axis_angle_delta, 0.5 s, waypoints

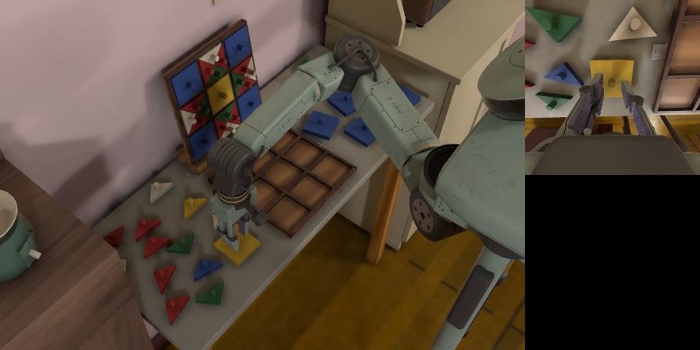R 573 228 50, 0 0 -100, -4 -100 0, 30. Base. Camera 56 736 1133, 41 -48 -77, -77 -64 -1

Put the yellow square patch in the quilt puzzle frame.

position: 0.0 0.0 -1.3; gripper: 0.0
base: 0.0 0.0 0.0
